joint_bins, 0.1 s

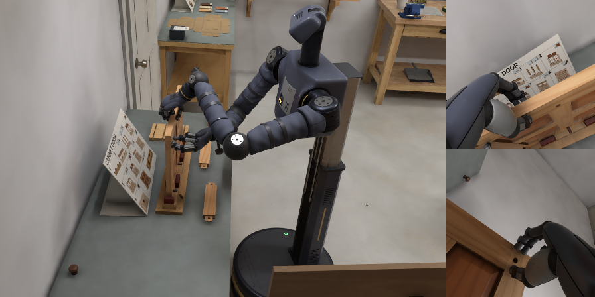R joints 29 12 -61 111 -41 -53 -29, 563 40 329, 96 -29 4, 29 96 0, 27, tips 15 28 125, 24 70 125, 7 70 125, -10 40 66, -21 39 59. L joints 76 10 -66 94 48 -86 62, 557 -87 360, -4 -17 -98, -97 26 0, 18, tips 16 -30 124, 24 -62 125, 7 -63 125, -10 -43 56, -22 -41 51. Torso joints 791. Base. Camera 759 1440 1268, -22 -80 -56, -97 23 5

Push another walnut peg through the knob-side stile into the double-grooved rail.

128 128 128 128 128 128 128 66 128 128 128 128 127 128 128 128 128 128 128 128 128 128 128 128 128 128 128 128 128 128 7 128 128 128 128 128 128 128 128 128 128 128 128 128 128 128 128 128 128 128
